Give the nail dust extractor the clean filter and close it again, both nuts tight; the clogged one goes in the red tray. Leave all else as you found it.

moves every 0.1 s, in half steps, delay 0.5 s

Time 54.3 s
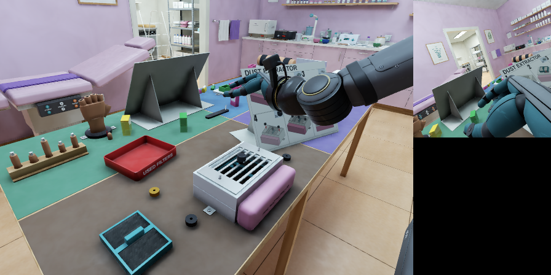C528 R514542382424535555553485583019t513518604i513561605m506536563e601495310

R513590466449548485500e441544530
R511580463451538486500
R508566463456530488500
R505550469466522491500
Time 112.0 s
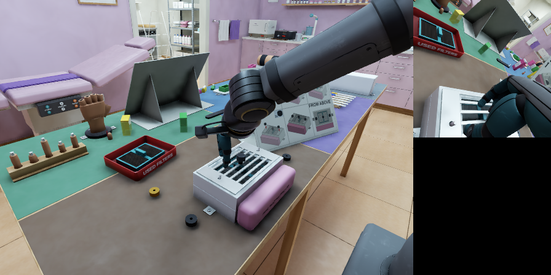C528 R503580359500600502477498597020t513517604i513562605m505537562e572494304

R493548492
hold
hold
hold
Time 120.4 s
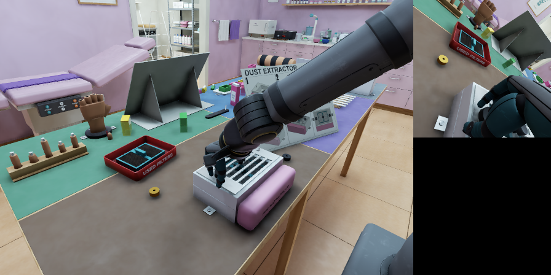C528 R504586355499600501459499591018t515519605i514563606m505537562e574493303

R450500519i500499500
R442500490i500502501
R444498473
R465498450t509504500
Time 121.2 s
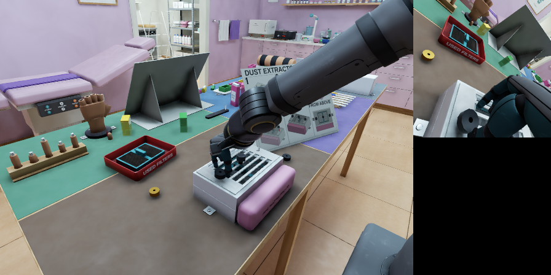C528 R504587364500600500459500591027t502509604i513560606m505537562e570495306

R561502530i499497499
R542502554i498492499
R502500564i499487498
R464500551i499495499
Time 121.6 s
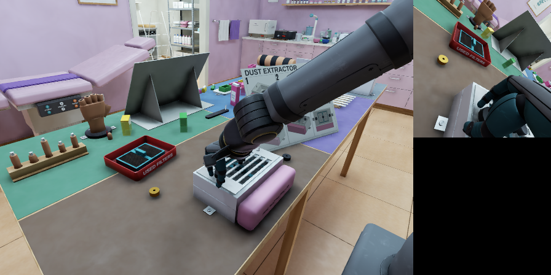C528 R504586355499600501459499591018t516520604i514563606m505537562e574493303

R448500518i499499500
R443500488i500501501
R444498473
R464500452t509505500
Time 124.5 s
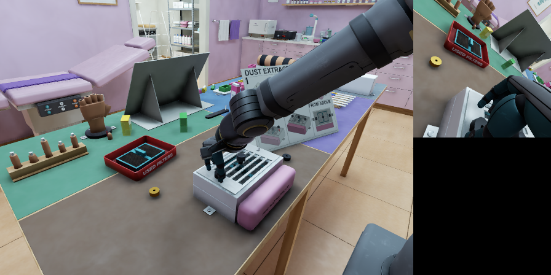C528 R501587359500600501459499591020t512516604i513560605m505537562e570494305

R501500566i499486499
R464500551t499500500i500494499
R448500518i500499500
R443500488i500502500
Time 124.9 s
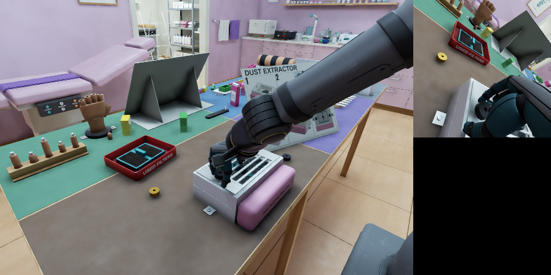C528 R509587358499600501459499591023t514518604i514571606m505537562e577493303

R444498473t503502500
R464498452t509505500
R498500436t513511500
R533500454t507509500
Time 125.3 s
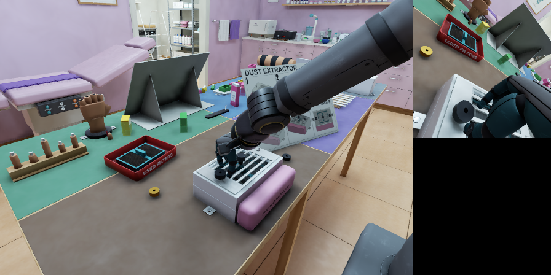C528 R507587366500600500459500591019t510516604i513559605m505537562e572494306

R553500485t501502500
R558500514t498499500
R561502530i499497500
R540502553i498491500
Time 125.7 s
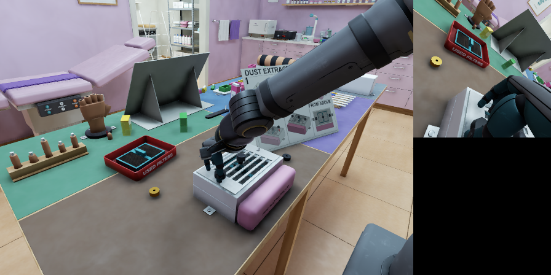C528 R501587359500600501459499591020t513517604i513561605m505537562e570494305

R501500566i498486499
R464500551i500494499
R450500519i500499500
R443500488i500502500
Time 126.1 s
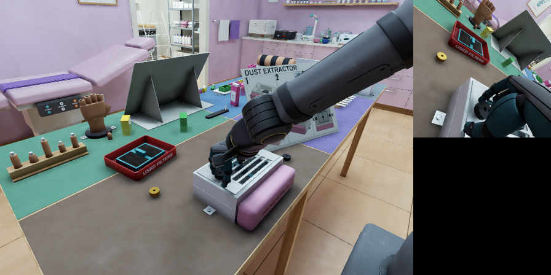C528 R509587358499600501459499591023t513518604i514571606m505537562e577493303

R444498473
R465498450t509505501i500501500
R496498435t513511501
R534500452t507510500
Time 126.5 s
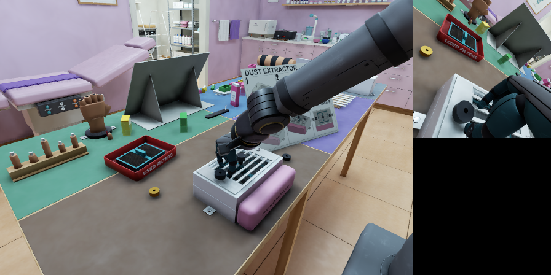C528 R507587366500600500459500591019t510516604i513559605m505537562e572494306

R551500484t501503500
R558500514t498500500
R560502532
R542502554i498492499
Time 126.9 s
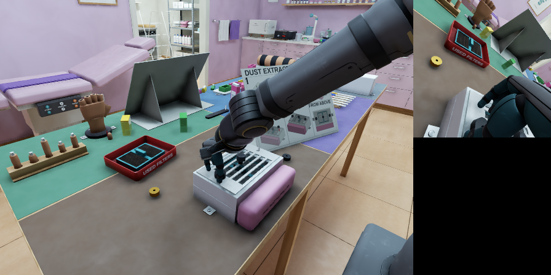C528 R501587359500600501459499591020t513516605i513561605m505537562e570494305

R502500564i498487499
R465500549t500499500
R448502518i500499500
R443500488i500501500
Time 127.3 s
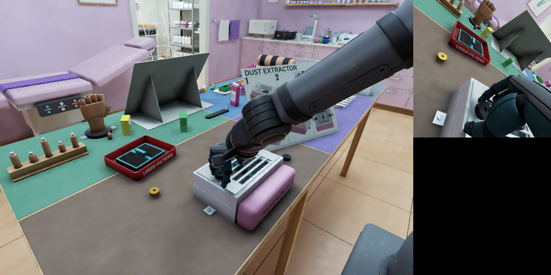C528 R509587358499600501459499591022t513519605i514571606m505537562e577493303

R443498475
R464498452t509505500
R497500437t512511500
R534500452t506509499
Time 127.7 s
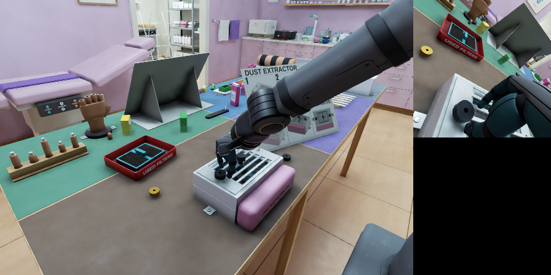C528 R507587365500600500459500591019t510517605i512559605m505537562e572494306

R553500485t501502500
R559500513t498500500
R561502530
R542502554
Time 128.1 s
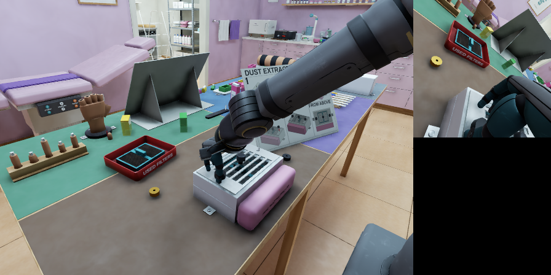C528 R501587359500600501459499591020t513516605i513560605m505537562e570494305

R503500567i499487499
R464500551
R450500519i500499500
R443500488
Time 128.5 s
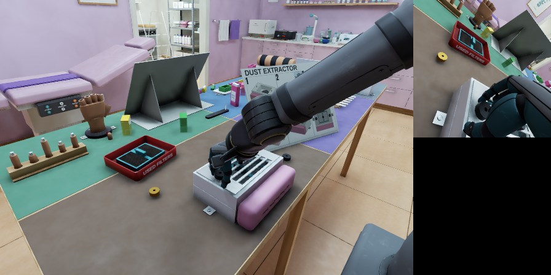C528 R509587358499600501459499591023t513519604i514571606m505537562e577493303

R444498473e465508493
R464500452t509504500
R496500435t514510501
R531500453t509510500
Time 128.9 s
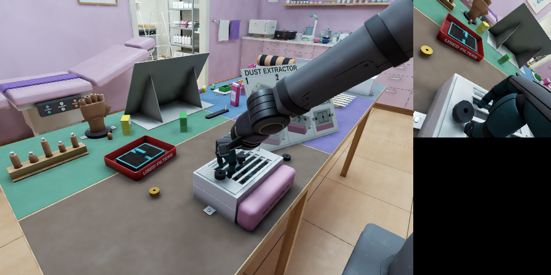C528 R507588366500600500459500591019t510517604i513559605m505537562e572494306

R553498485t502503500
R558500514t498500500
R561502530
R541502551i499491499
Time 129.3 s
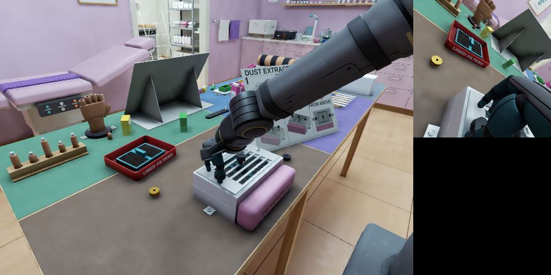C528 R501588359500600501459499591020t512516604i513560605m505537562e569494304

R504500565t499499500i499487499
R482500561i500495500
Ri499500500
R496498516
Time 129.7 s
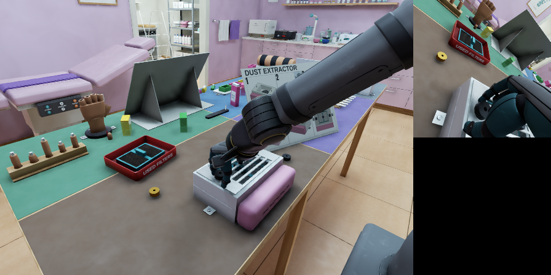C528 R509588358500600501459499591022t514519604i513570606m505537562e576493303

hold
Ri500501500
hold
R489500494
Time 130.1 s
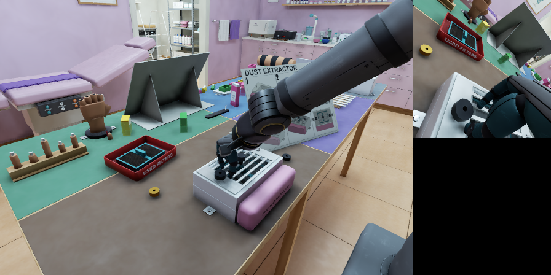C528 R509588367500600500459500591017t513518605i513559605m505537562e572494305

R473498483
R454498476
R441498474
R452498462t507501500
R479498437t514505501
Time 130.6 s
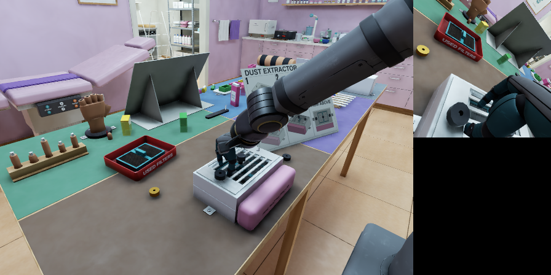C528 R509587367500600501459499591018t513518605i513561605m505537562e572494305

R514498442t515512500
R544500469t504505500
R555500502t499501500
R561500521t497499500
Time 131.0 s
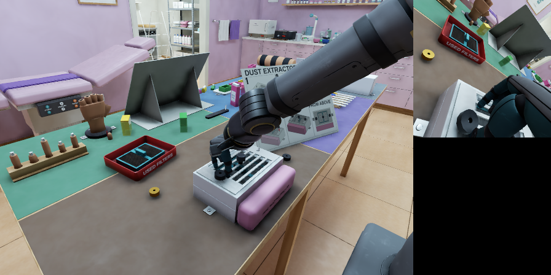C528 R504587364500600501459500591027t500510604i513561605m505537562e568495305

R555502542i499496500
R527502566i497489499
R482500561i499487499
R455500535i500497499
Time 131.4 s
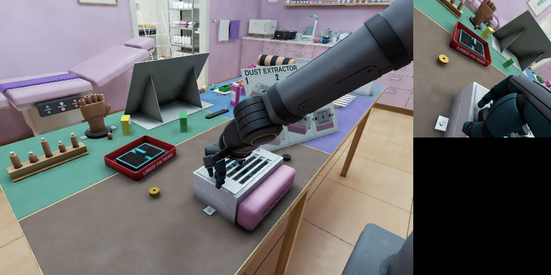C528 R504587355499600501459499591018t516519604i513563606m505537562e574493303

R459500497
R480498469i500502500
R493498465t505501500i500497500
hold
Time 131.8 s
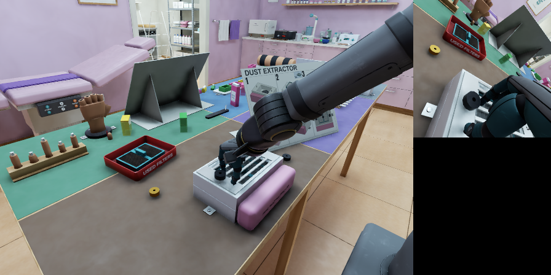C528 R511587362500600501459499591019t513518604i513561605m505537562e574493304

hold
Rt501501500i500501500
Rt500506499i500495499
Rt501513498i502488497m500500497
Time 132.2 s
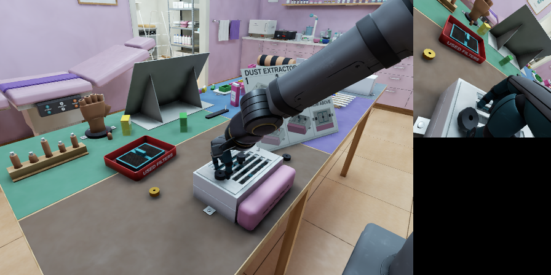C528 R506587363500600501459500591021t508515604i513560605m505537562e572494304

Rt501519495i502482494
Rt501517495i502482494
R502500501500512500500t501514496i502484495m500500497
R502500501500534500500t500512497i502486496
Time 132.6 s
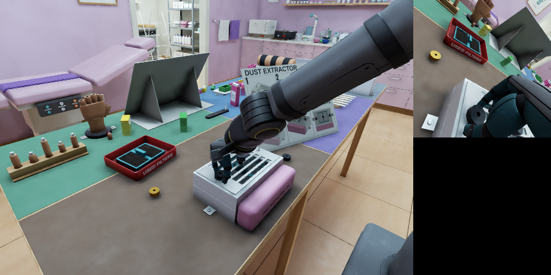C528 R506587361500600501459499591018t513517604i513558605m505537562e572494304

R500500500500556500500t500509498i502489497m500500497
R500500500500570500500m500500497
R502500501500574500500t502510498i502487497
R502500501500574500500t504512497i502486496m500500498
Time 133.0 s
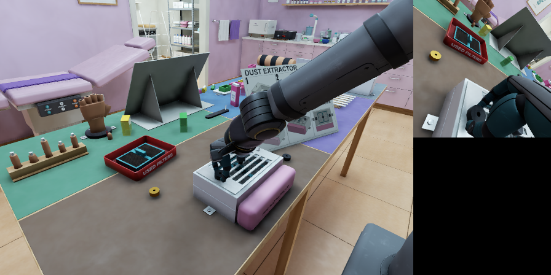C528 R506587361500600501462499592012t513522604i513556605m505537558e572494304

R501500498500560500500t506514497i502485496m500501498
R501500498500538500500t507516496i501483495
Rt508517495i501482494
Rm500500499
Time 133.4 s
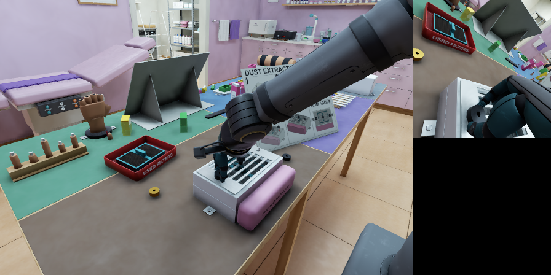C528 R506587361500600501494499600012t510522604i514556605m505537555e566495303

hold
hold
Rt504508498i500490497
Rt500499500i500499500
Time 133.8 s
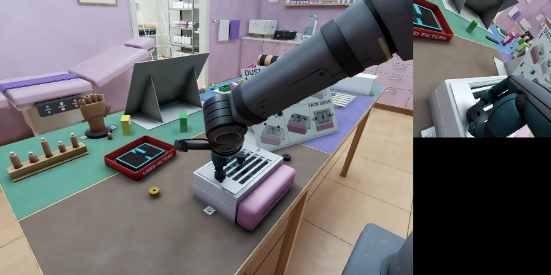C528 R506587361500600501521499598012t509523603i514556605m505538553e561497303

Ri500501500
Rt500498500i500501500
Rt501498500i500502500
Rt500497500
Rt500498500i500501500
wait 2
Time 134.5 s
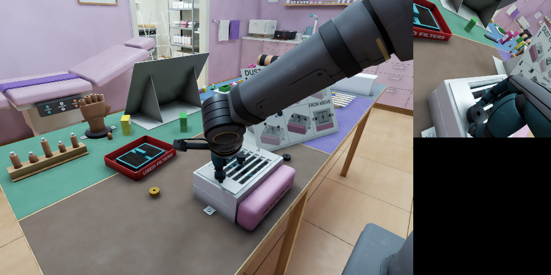C528 R506587360500600501521499598015t509521603i514559606m505538552e561497303

hold
R499482502
R503464506499500502500t500499500
R519444519500496513500t501499500i500501500m500500502
R544438537500494525500t502498501i499501500m500500505
R576446562503496529500t503498501m500498506
R600458581508500524500t503499501i499501500m500499506
R614476598510506515500m500500505
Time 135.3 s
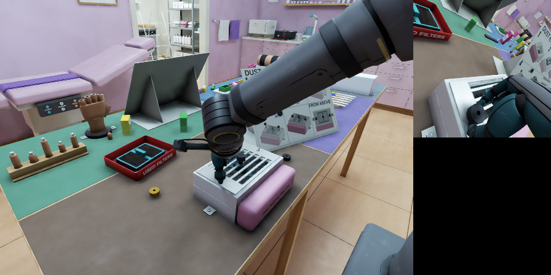C528 R506586360500600501521499598018t509519603i514560606m505538552e562497303

R618488602512510506500
R619500605514514498500m500500502
R617510604513514493500
R615522603510514489500m500500501
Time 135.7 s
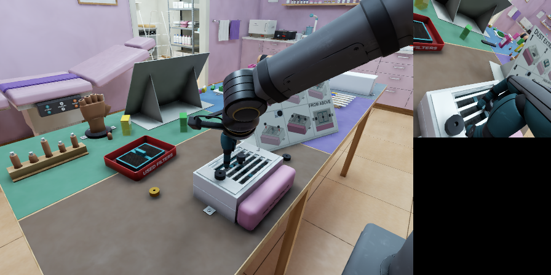C528 R513577367488599501518501598020t511517604i513561606m505536558e577493303

R615532603506512485500
R612544601499508484500
R606558599495504484500
R594578588490498485500
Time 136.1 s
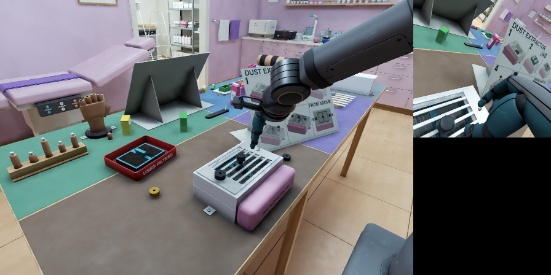C528 R532575384484598509524495597020t512517605i513562606m505537562e583492304

R578594575484494487500
R552596552482492491500
R529584531485492494500
R510556512490494497500
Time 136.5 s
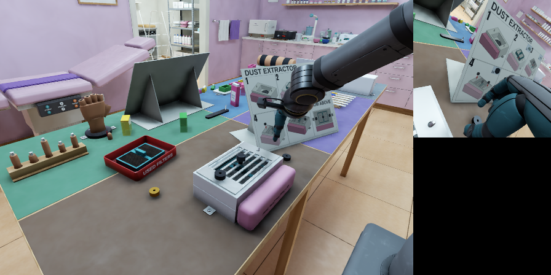C528 R552580400492599512529491595020t512517605i513562606m505537562e574494310

hold
hold
hold
hold
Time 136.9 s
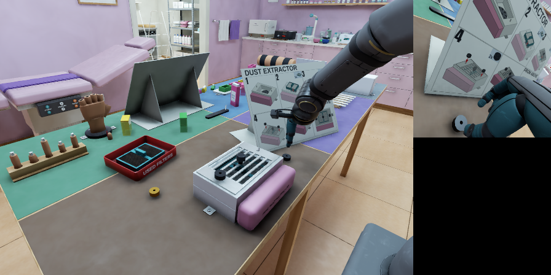C528 R564595411499600503526497597020t512517605i513562606m505537562e567500325

R499516502
R501532503
R501542503
R502540501
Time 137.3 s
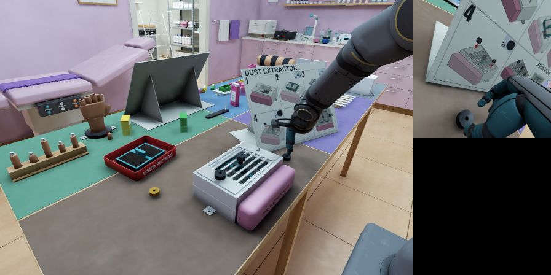C528 R565600412500600500524500597020t512517605i513562606m505537562e567502327

R500526500
R500514500
hold
Rt501503500i500496500
Rt501505500i500494500
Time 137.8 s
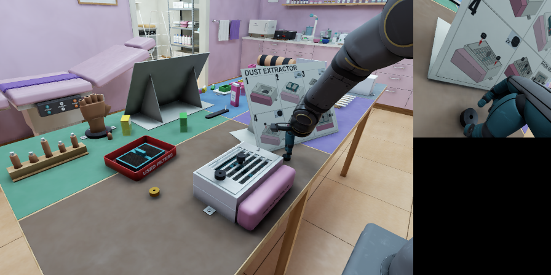C528 R565605412500600500524500597020t512517605i513562606m505537562e563505330

Ri500494500
Rt500505500i500494500
Rt500502499i500496499
Rt500507498i501492497m500500498
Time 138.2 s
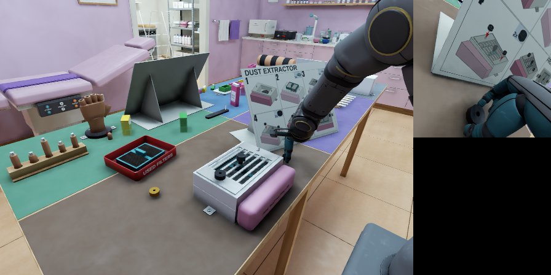C528 R565608412500600500524500597020t512517605i513562606m505537562e562506330

Rt501512497i502488496m500500497
Rt501513497
Rm500500497
Rm500500497
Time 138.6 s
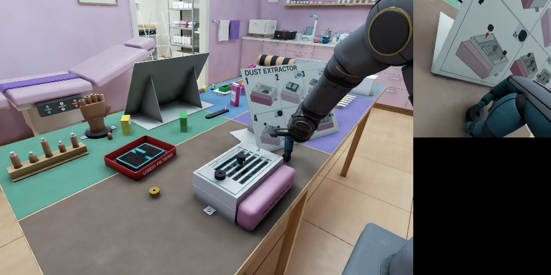C528 R565607412500600500524500597014t513520605i513557606m505537562e562506330

hold
Rm500500497
hold
hold
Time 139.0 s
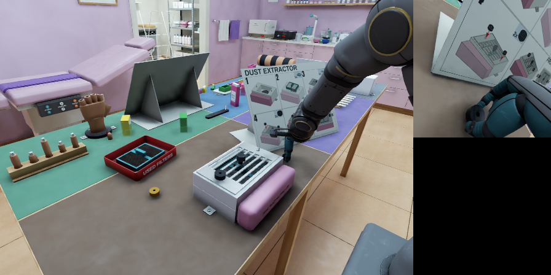C528 R565608412500600500524500597013t513521604i513556605m505537559e562506330

R500492500m500500498
R498480499
R493450496501496498500
R485422490501494498500m500501499
R463396476500488500500
R439384461500486500500
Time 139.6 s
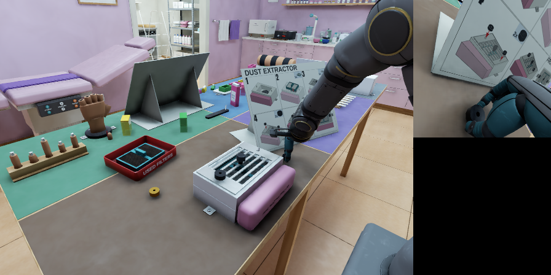C528 R565608412500600500524500597013t513521604i513556605m505537555e562506330

R412390443499482502500
R396406432500478500500
R385434426498476499500
R385464426498476499500
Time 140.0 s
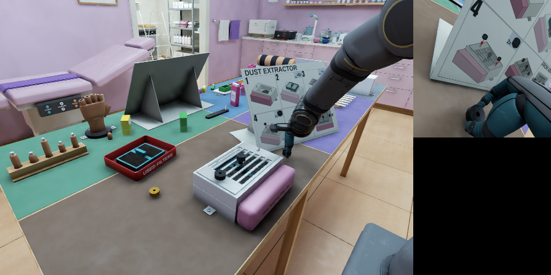C528 R564599411500600501522499598013t513521604i513556605m505537553e567500324

R412504445498480499500
R446532465499486502500
R478536486
hold
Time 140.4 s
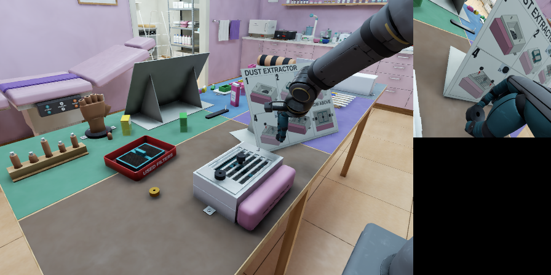C528 R550582402500600501512499599013t513521604i513556605m505538553e575494312

hold
hold
hold
R499502502
